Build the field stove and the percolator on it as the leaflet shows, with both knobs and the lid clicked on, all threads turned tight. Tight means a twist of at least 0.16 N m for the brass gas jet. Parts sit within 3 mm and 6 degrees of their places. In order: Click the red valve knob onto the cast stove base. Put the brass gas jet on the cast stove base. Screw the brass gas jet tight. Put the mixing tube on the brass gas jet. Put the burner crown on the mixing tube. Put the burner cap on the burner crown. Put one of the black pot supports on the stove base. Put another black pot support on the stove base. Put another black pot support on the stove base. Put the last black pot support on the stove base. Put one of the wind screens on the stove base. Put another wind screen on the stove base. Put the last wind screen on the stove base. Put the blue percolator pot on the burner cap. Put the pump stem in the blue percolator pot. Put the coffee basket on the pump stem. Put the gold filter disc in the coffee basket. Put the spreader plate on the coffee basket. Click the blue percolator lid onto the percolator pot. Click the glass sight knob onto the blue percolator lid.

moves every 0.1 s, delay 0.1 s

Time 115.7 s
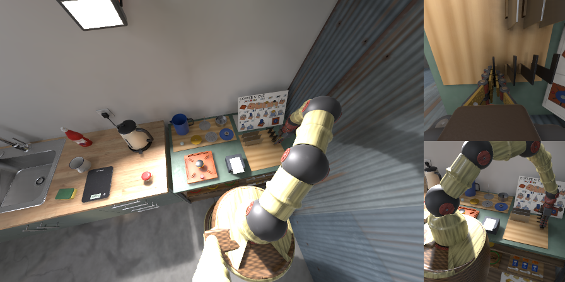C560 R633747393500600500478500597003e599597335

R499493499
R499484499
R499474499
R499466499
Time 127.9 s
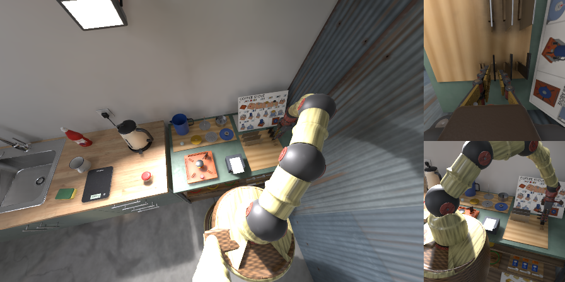C560 R631742402500600499478501598020e596598338

R499504499
hold
hold
R499498499500500500480
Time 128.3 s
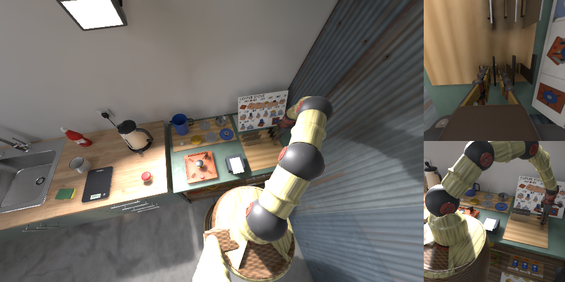C560 R631746403500600500478500598020e596601339

hold
hold
hold
R499498498
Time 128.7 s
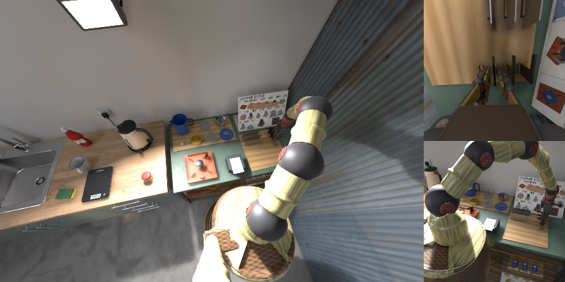C560 R631746403500600500478500598020e596601339

hold
hold
hold
hold
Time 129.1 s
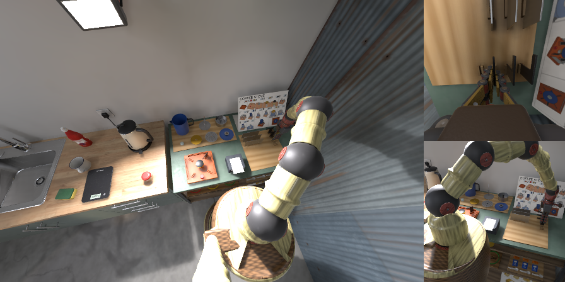C560 R631746402500600500478500598004e596601339

hold
R499497499
R499489499
R499478500
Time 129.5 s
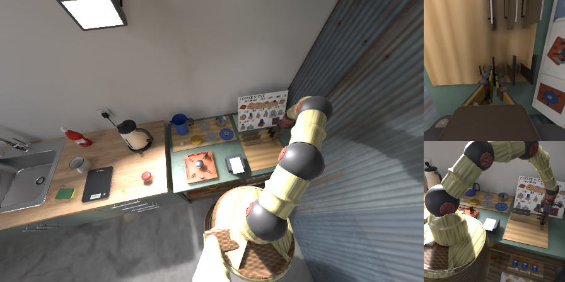C560 R630746402500600500478500598003e596600339

R500465500
R499457499
R495456496
R489461494500501500500
